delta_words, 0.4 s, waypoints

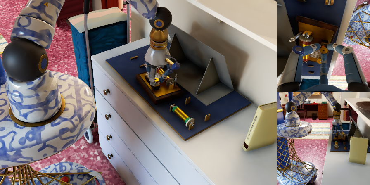R 82 722 901, 0 100 1, -99 0 -16, 22, tips 0 -20 146, 16 10 145, -16 10 145. Base. Camera 801, 2 66 75, 100 -3 0

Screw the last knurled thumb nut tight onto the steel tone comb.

R up 5 ccw 45 tipright 1 open 4t500500500i503501501m498501501 B500500500
